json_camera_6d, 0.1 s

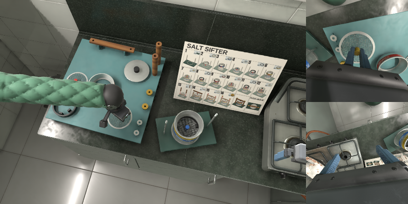R 464 194 767, 0 38 93, -97 -22 9, 110. L -146 59 1017, 0 37 93, -78 -58 23, 16. Camera 1088, 0 -38 -93
{"right": {"position": [0.464, 0.194, 0.767], "rotation": [-0.236, 0.900, -0.367, -0.972, -0.219, 0.089], "gripper": 0.110}, "left": {"position": [-0.146, 0.059, 1.017], "rotation": [-0.621, 0.727, -0.293, -0.784, -0.576, 0.233], "gripper": 0.016}}

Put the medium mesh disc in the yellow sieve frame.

{"right": {"position": [0.465, 0.194, 0.767], "rotation": [-0.236, 0.899, -0.368, -0.972, -0.219, 0.088], "gripper": 0.110}, "left": {"position": [-0.124, 0.043, 0.970], "rotation": [-0.579, 0.756, -0.304, -0.815, -0.537, 0.217], "gripper": 0.000}}
